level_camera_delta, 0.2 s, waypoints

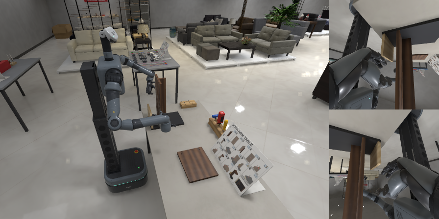R -64 814 1144, -6 -27 96, -60 78 18, 46, tips 17 15 124, 26 78 125, 6 78 125, -15 78 121. L -136 821 1594, 41 -24 -88, 46 -78 43, 46, tips 17 -15 124, 26 -78 125, 6 -78 125, -15 -78 121. Base. Camera 1799, -1 56 83, 100 1 0

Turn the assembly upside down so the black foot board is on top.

R500500500500500500499t500500500i500499500m500500500r500500500 L500500500500500500499t500500500i500500500r500500500 B500500500
